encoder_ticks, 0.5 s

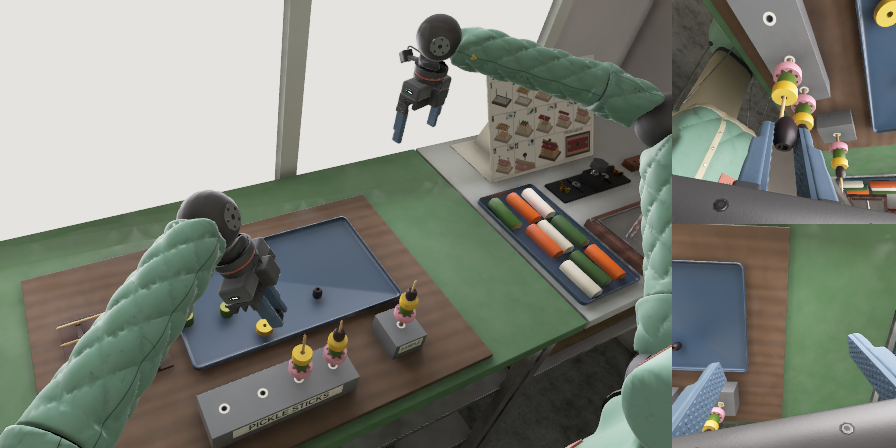R joints 131 50 -112 95 -65 98 -138, 762 -336 1198, 0 0 -100, 0 -100 0, 110. L joints 124 52 -109 113 142 -87 95, 601 180 1114, -39 -32 -86, 62 -78 0, 19. Torso joints 543. Base. Camera 208 533 1809, 48 -56 -67, -68 -72 12
3535,2622,774,3130,1314,3164,473,110,3463,2643,805,3337,3660,1063,3130,19,543,0,0,2048

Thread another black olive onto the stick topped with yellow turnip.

3535,2621,775,3129,1314,3165,473,110,3477,2635,803,3384,3670,1102,3165,18,542,0,0,2048
